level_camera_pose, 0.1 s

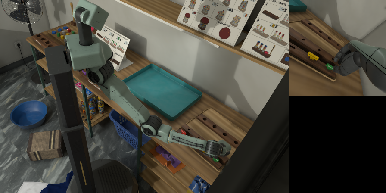R 480 1299 912, 8 99 7, 76 -11 64, 16, tips 19 39 149, 30 74 150, 8 74 150, -13 48 80. Base. Camera 1400, 2 68 74, 100 -3 0
R620825478508599507576489564016t500500500i500500500m500500500r500500500 B500500500

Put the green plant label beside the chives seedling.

R620826478508599507576489564016
